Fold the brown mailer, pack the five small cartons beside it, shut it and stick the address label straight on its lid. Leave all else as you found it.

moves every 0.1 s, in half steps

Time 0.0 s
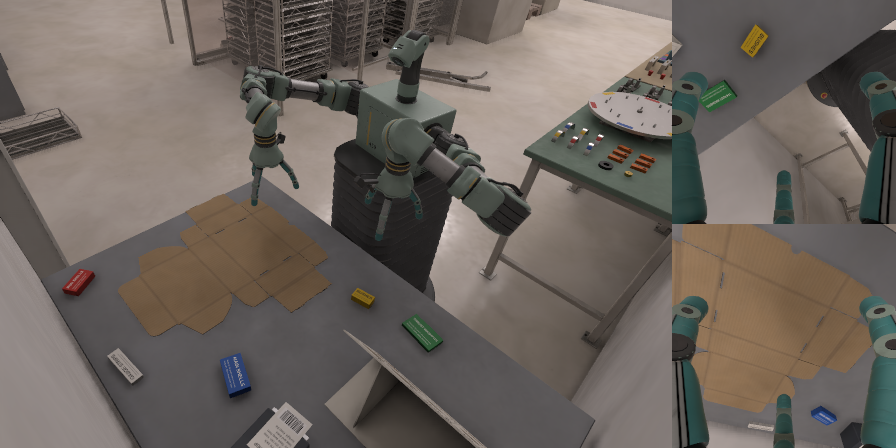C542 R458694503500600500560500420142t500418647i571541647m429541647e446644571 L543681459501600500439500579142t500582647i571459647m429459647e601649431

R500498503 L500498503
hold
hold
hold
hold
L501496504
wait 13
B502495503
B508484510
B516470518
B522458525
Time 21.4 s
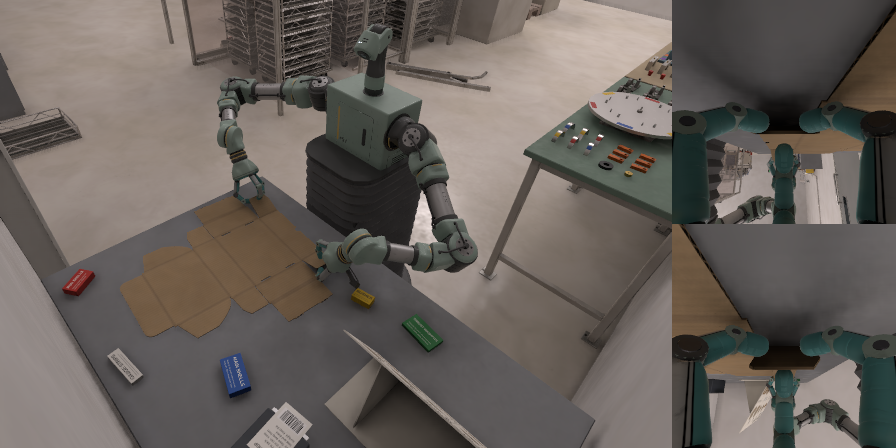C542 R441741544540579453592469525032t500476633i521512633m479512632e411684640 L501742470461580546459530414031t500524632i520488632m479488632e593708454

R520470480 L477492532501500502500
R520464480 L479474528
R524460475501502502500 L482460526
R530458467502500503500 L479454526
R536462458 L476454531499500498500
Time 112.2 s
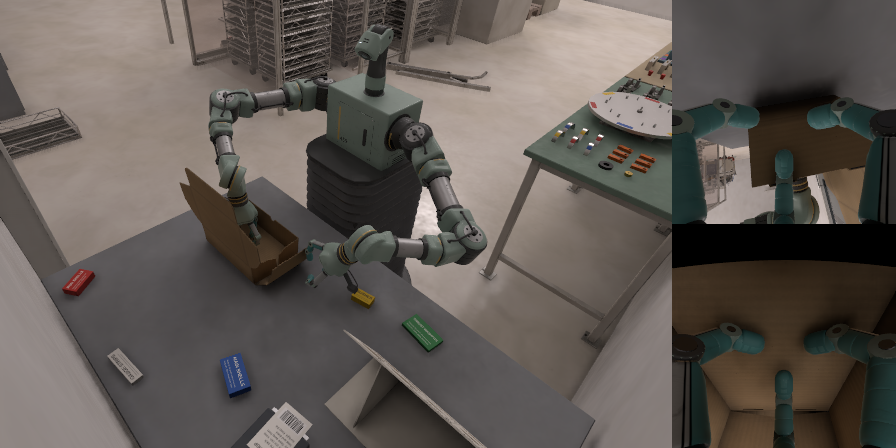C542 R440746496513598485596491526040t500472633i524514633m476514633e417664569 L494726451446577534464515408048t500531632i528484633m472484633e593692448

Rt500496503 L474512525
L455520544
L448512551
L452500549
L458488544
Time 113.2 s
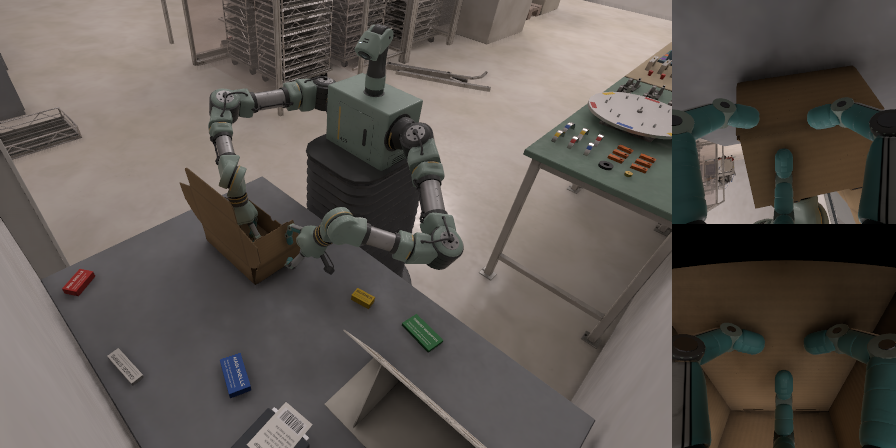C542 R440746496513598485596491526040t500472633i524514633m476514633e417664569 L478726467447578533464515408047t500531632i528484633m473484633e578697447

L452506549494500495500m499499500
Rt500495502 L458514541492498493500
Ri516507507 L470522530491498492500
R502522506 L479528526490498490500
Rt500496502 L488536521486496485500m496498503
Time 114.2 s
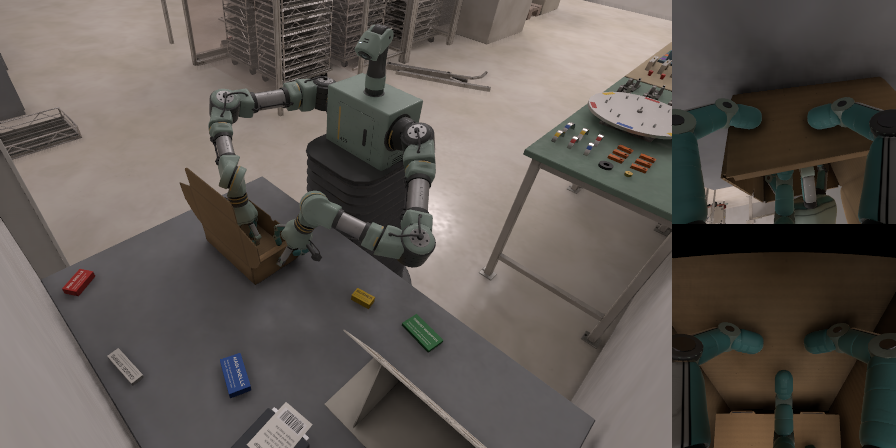C542 R440746496514598485596491526041t500471633i525514632m476514633e417664569 L471737475463592513471502404046t500531632i526486632m472484632e560695447

Rt500498503 L497542502474494472500
Rt500498502i514508508 L498538501474494472500t500497499i496501499m506503498
L500526500479496478500t500497499i496501499
L502514499t500496499i496501499m505503499
Lt500494499i494502499m507504499
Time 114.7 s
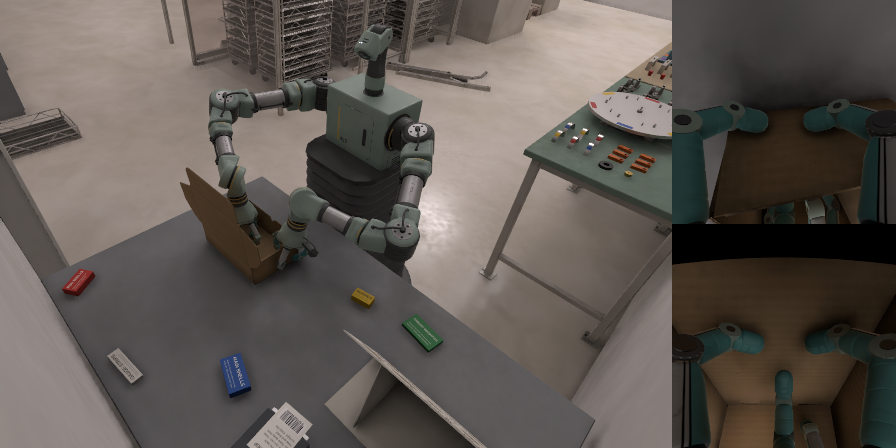C542 R440746496514598485596491527040t500472633i525514632m476514633e417664569 L472742474476597499474493404037t500528631i522489630m477487630e550691448

L503506498i494502498m507504498
Lt500494499i493502498m508505498
Rt500498502 L503506498t500494498i493502497m509505497
Lt500494497i493502497m510506496
Lt500494497i493502497m511506496
Li493502496m512507495
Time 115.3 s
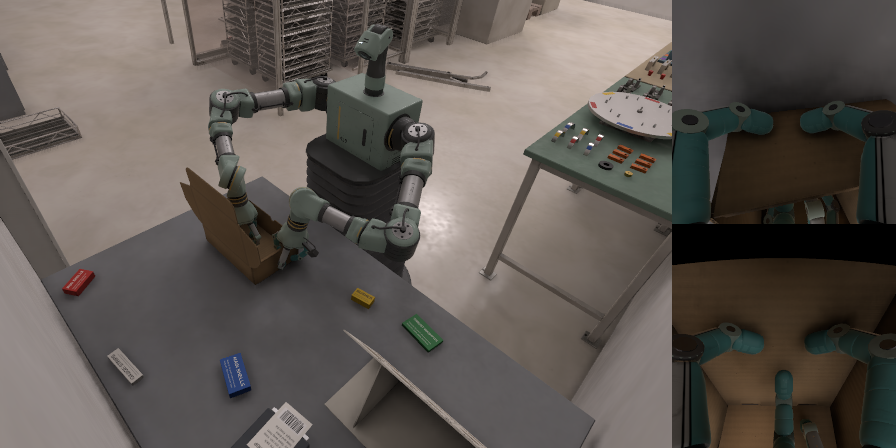C542 R440746496514598485596491527040t500472633i525514632m476514633e417664569 L472742474476597499474492404032t500525631i519492630m477487631e550691447

Lt500492496i491503496m514508494
Ri514507508 L503506500t500491496
Li491502496m515509493
Lt500491496m516509493
Lt500491495i491501495m516510492
Ri513507508
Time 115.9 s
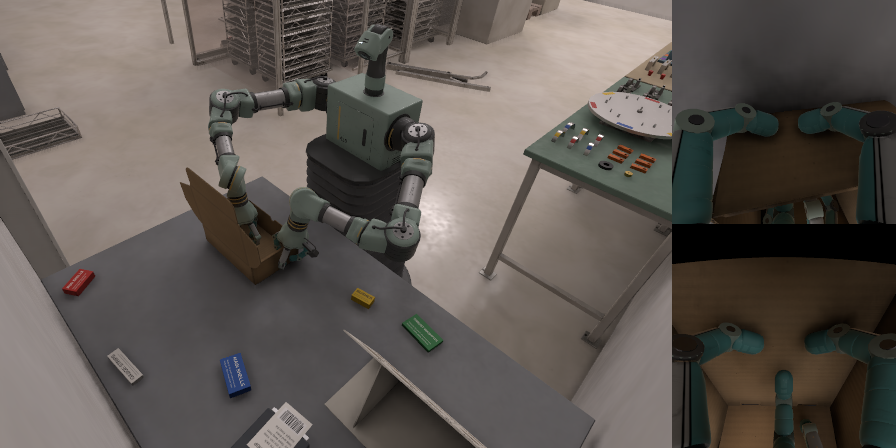C542 R440746496514598485596491527040t500472633i525514632m476514633e417664569 L472742474476597499474492404028t500523631i516495628m477486631e550691447

Lt500490495i490502495m518511491
hold
Lt500490494i490502494m519511490
Li490501494m520512489
Rt500499502 Lt500489493i490501493m520512488
hold
Lt500488492i489502493m521513487
L501504502502502499500
Rt500498501 L501500502504502502500t500487492i488501493m522514486
L501496502505504504500i488501493m523514485
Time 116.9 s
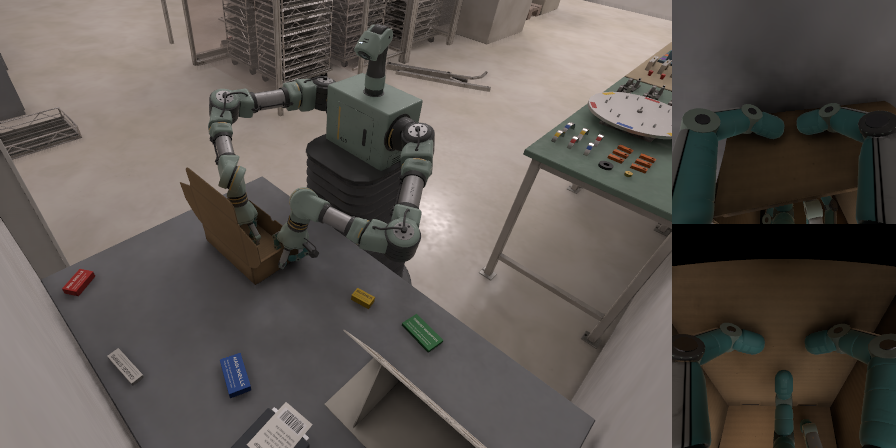C542 R440746496514598485596491527040t500472633i525515632m476514633e417664569 L472742474476597500475493403024t500521631i513498626m477486631e551691447

L502492503505504506500
L502490503t500487491i489501492m524515483
Ri512506508 Lt500483490i485503491m527516481
hold
Lt500484491i487502493m522514482
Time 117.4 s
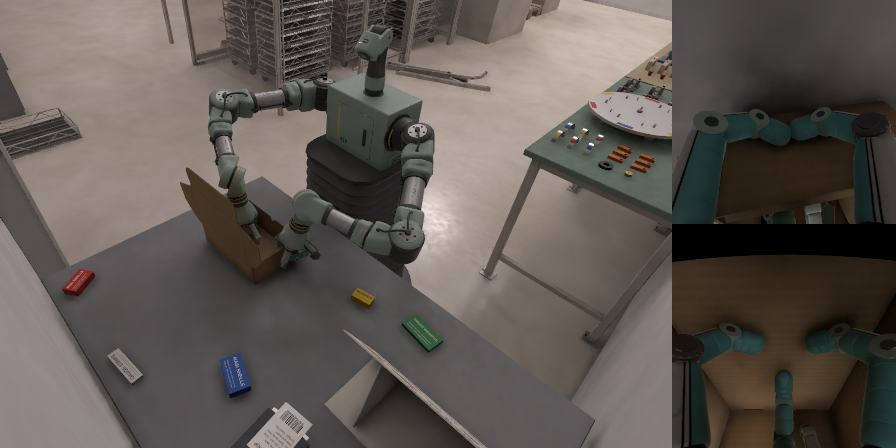C542 R440746496514598486596490527040t500472633i525514632m476514633e417664569 L473742473473596502474495404008t500514629i507501623m487491629e553692447

Lt500485491i486503492m522514482
Lt500484491
Rt500499501 Lt500486491i487503492m521514482
Lt500487491i489502493m520513483
Lt500489493i491501495m517511486
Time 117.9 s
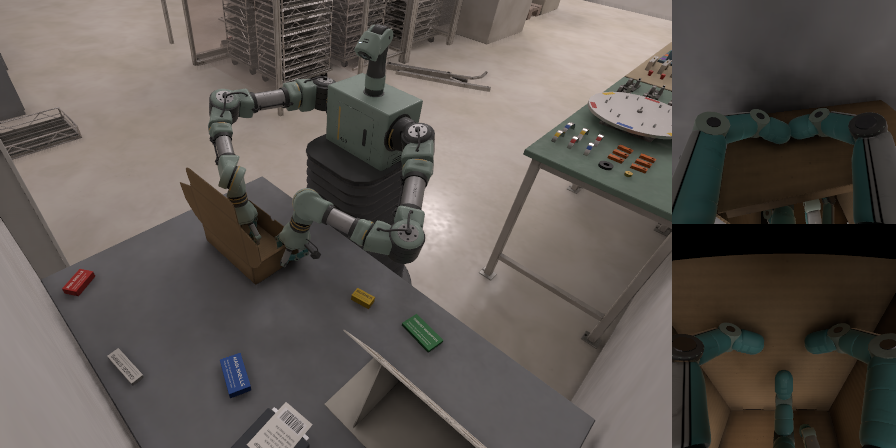C542 R440746496514598486596490527040t500472633i525514632m476514633e417664569 L473741473473596502474494404007t500513630i506501625m487491631e553692447

Lt500491494i493500497m515510488
Lt500493495i495499498m513509490
Ri511506509 Lt500494496i496498499m512508491
R502518506 Li497497500m511507492
R502502506 Lt500495497
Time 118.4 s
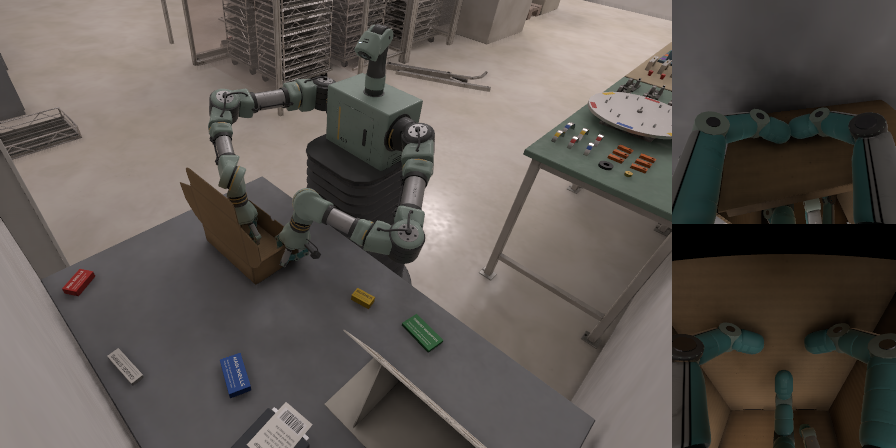C542 R440746496514598486596490527040t500472633i525514633m476514633e417664569 L473741473473596502474495404008t500514631i506501626m487491632e553692447

R502486506 Lm510507493
R502468506
R502454506t500506499i503502501m505498500 Li497497500m511507492
R502434506i500500495
R501416504i497499495m505497500
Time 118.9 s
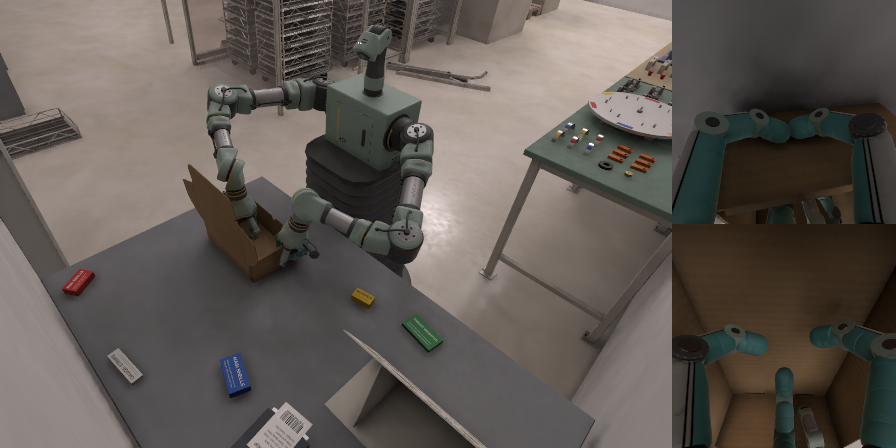C542 R440738496514598485596490526038t500476633i530516636m480512633e416660570 L472741474473596502473495404008t500513631i507500626m487491632e553692447

R502406503t500503500i497499496m504497500
R507412492498500497500t500503500i496498498m504497500
R526436461489500488500t500503500i496498498m505497500 Li497497500m510508493
R545462426479500478500i496498499m505497500
R560482403471500472500t500502500i495497500m505497500
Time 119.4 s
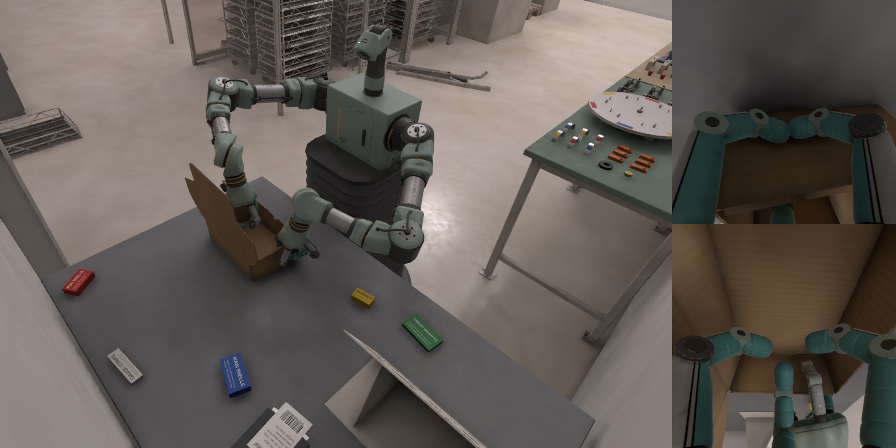C542 R444724489521595479595485527027t500480633i525514633m486508633e417654570 L472741474473596502473495404008t500513631i507500626m487490632e553692447

R565488394470500470500t500502500m505497500
R565490394470500470500t500503500i496498500m505497500
R568488394469500468500t500503500i495497500
R568488394467500470500t500504500i495497500
R561490404470500473500t500504500i495497500
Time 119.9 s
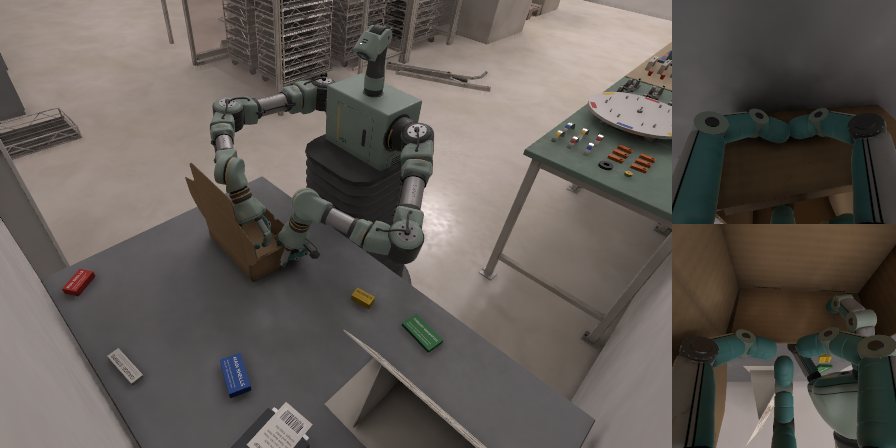C542 R458722466541582460590471532014t500485633i518510633m492505633e422666560 L472741474473596502473495404008t500513631i507500626m487490632e553692447

R541492434478500481500t500504500i495497500
R520496467t500504500i495497500
Rt500504500i495497500
Ri495497500
Rt500500499i497499500 L500498503t500496497m509508493
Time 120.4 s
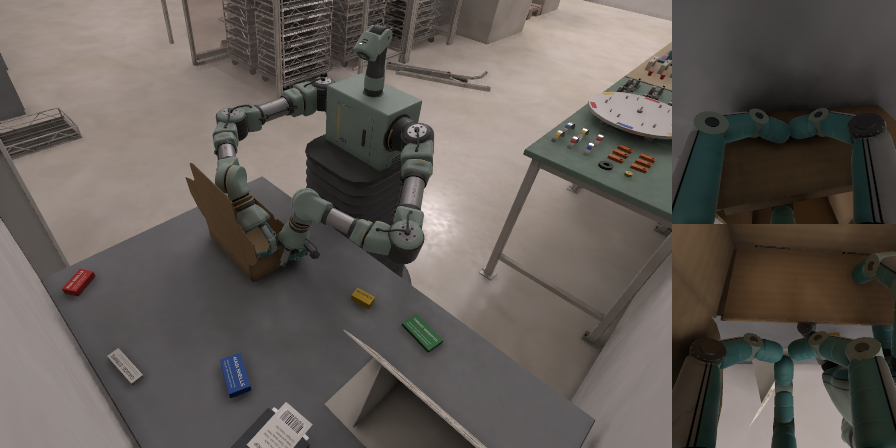C542 R462722459546577455588468535006t500490633i511506633m492504633e425672556 L472741474473596502473495404008t500513631i507500626m487490632e553692447

Rt500501500i498499500
Ri498499500
R501498504
R500498507
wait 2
R499496506
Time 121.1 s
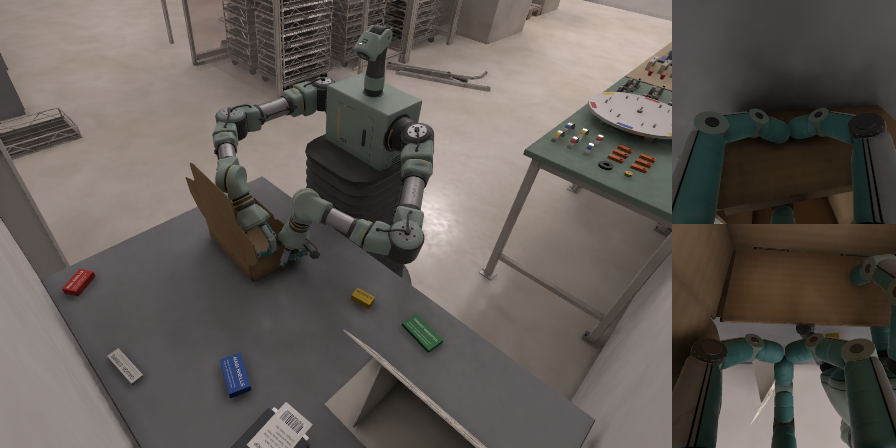C542 R462722460546577454588468534003t500491633i508505633m492504633e425672557 L472741474473596502473495404008t500513631i507500626m487490632e553692447

hold
hold
R501498504500502500500
R497508510500508500500
R494520515500514500500
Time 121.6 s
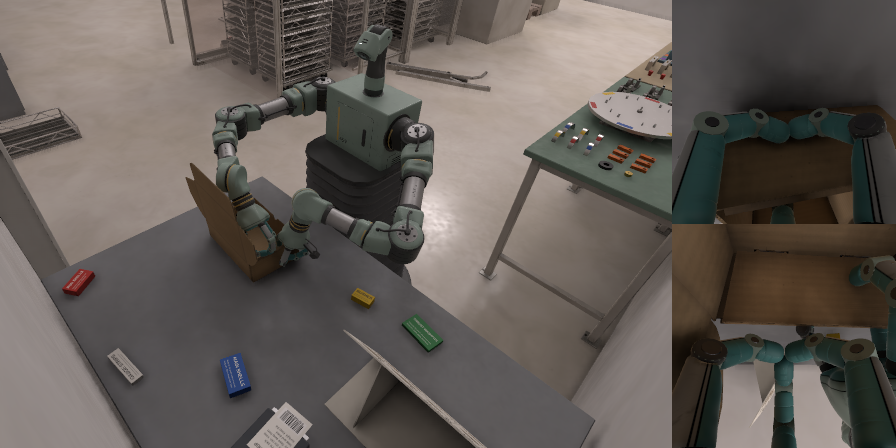C542 R462722460545577454589468533003t500491633i508505633m492504633e424672557 L472741474473596502473495404008t500513631i507500626m487490632e553692447

R495526516500514500500
R498526511
R499524506
R500526503
R501528502 L500502503
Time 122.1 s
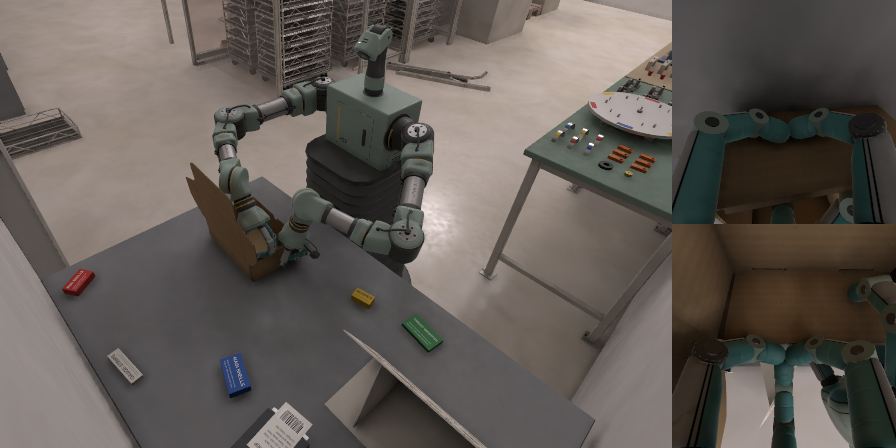C542 R461726462542576451591468528001t500493631i506507632m492505633e423674560 L472741474473596502473495404008t500513631i507500626m487491632e553692447

R501532502t500498502i502498501 L500506503
R504534502t500497502 L500510503
R504536502t500496503 L500514503i496497500m509509492
R504540502t500495504i504496503 L500516503t500495497i495497500m510510491
R504542502t500494505 L500518503t500494497i494498499m511510491
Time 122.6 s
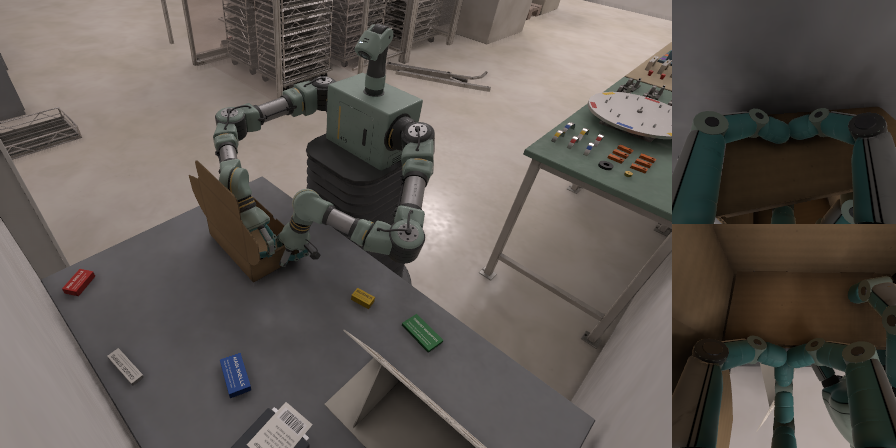C542 R461727462542576451591469528001t500494629i505508631m492505633e423675559 L472742474473596502473494404008t500513630i507500625m487491632e553693447

Ri505496503 L500518503m512510490
Rt500493507 Lt500493496i493498498m513510490
Rt500492507i506495504
Rt500491508i507495505 Li492499498m514510490
Rt500490509i507494505
Ri508494505
R503542500t500489509
Rt500488510i509493505
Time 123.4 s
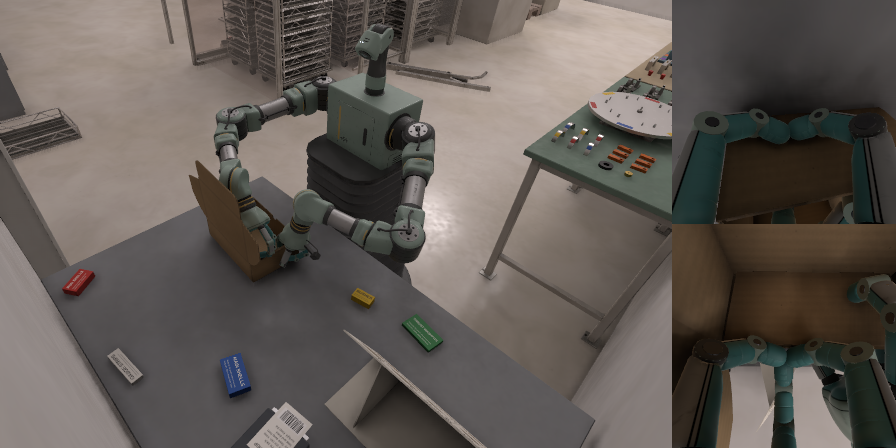C542 R461727462542576451591468528001t500493630i505507631m491505633e423675559 L472743474472596502474494404007t500513629i507501625m487492631e554693447

Ri510493505
Rt500487510
Rt500486511i511492505 L498510501t500496498i496500499m508505496
Ri512492505 L497504502t500500499i499500500m501500500
Rt500485512 L496500501t500502500i501499500m499500500
Rt500484512i513491505 Lt500503500i502498500m498499500
R501530502t500483512 L497498500t500504501i503497501m497498500
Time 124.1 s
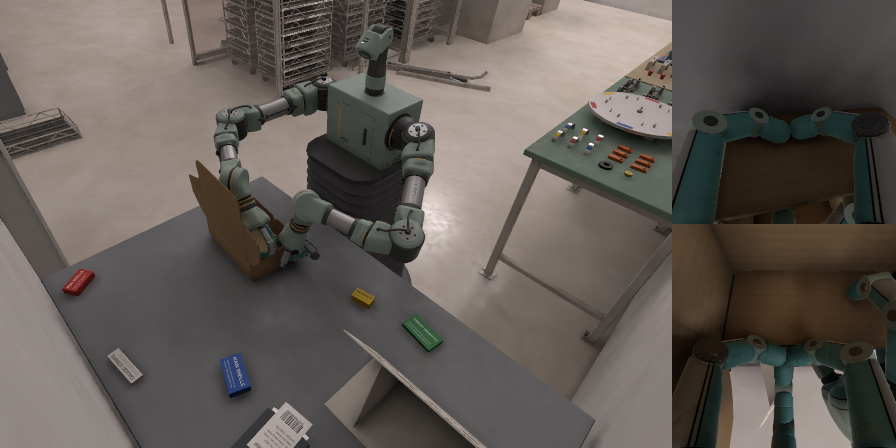C542 R461726462542576451591468528001t500493630i505507632m491505633e423675559 L472743474473596502473495404011t500515629i508501625m486491631e553693447

R501506502i514490505 Lt500508501i510492503m493496500
R501482502t500482512i515490504 Lt500509502i514488506m493497501
R501458502t500483512 Lt500507502i512489506
R486444518t500478506i519498501m493504499 Li506493505m497499501
R464432549t500479500i521504499m489507499 L502496503500500500500
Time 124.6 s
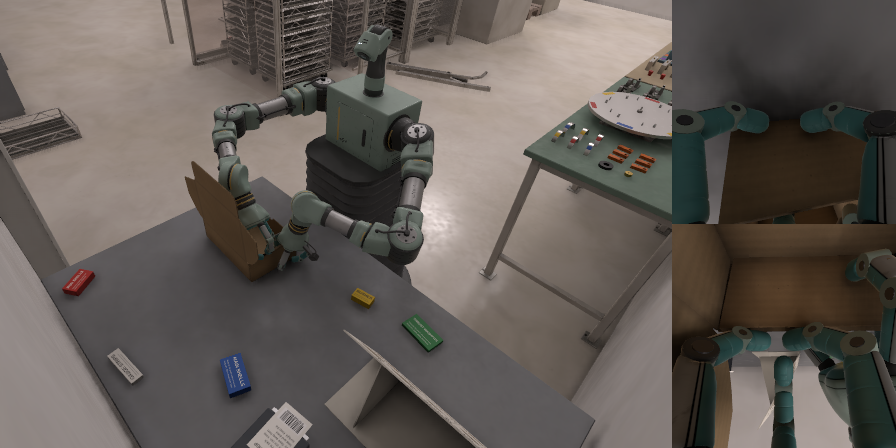C542 R461722462542577452591468527021t500474642i519498636m491505633e422671560 L472743473473596503473495404034t500525632i522488631m478487632e553693447

R454438562t500498493i507509498
R464460549t500508492i497509498
Rt500511493i492507498 L502482503
R498494507t500507497i493505499 L505458496
L507432492
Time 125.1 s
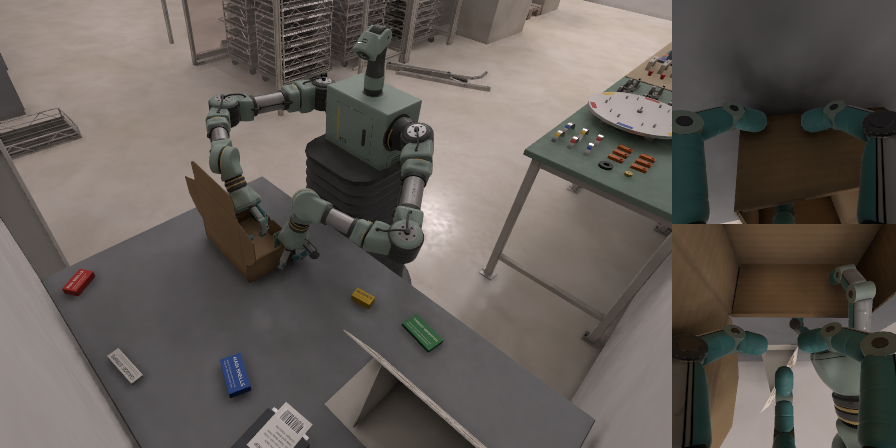C542 R454715469542577451591468528031t500476633i522509633m481511632e417667567 L472741474473596503473495404035t500526632i522487632m478487632e553691447

L508416491
Ri499501500 L510412493
L510410493
L508426494
L506452498
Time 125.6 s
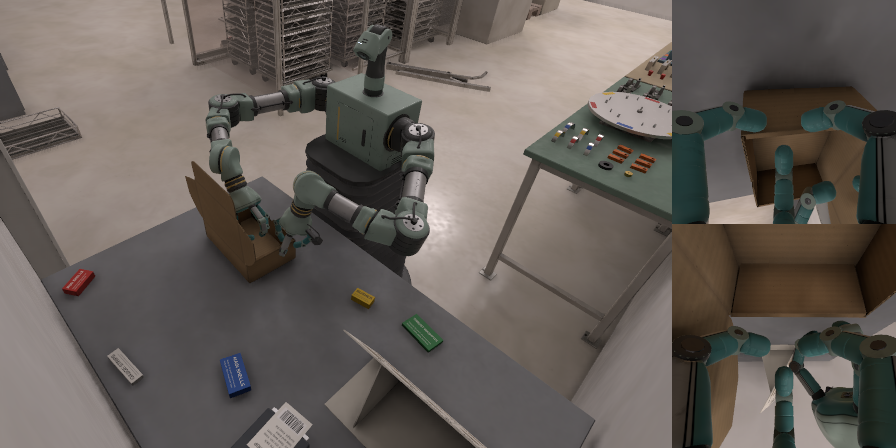C542 R454714469542577451591468528029t500478633i520511633m481511632e417667568 L474724471473596502473495404035t500526632i522487632m478487632e554681445

L503478500
hold
hold
hold
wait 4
R486492545508504504500 L540490497500494500500
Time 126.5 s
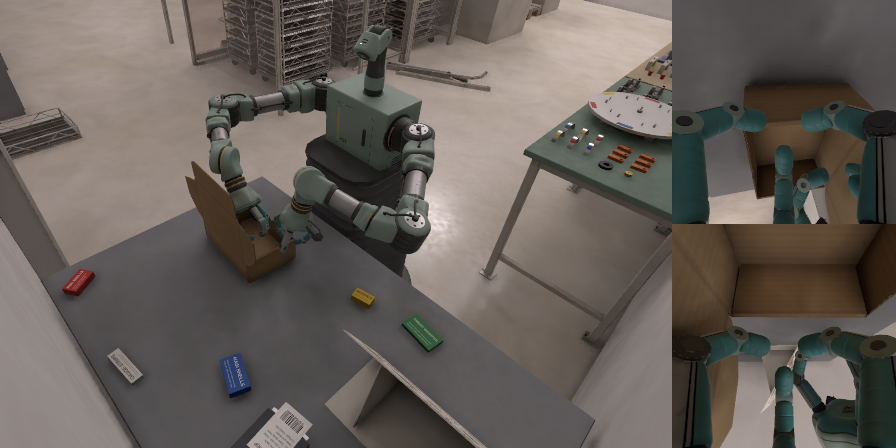C542 R455714469542577451591468528029t500478633i520511633m481511632e417667567 L474721471473596503473495404035t500526632i522487632m478487632e554679445

R474486589516508511500 L578482491500488500500
R462478626524512515500 L614474485500484500500
R461476639525512516500 L624470485500482500500
R460476640528512517500e476432588 L625470484500482500500
R457480640528512517500e481434589 L622472483500480500500
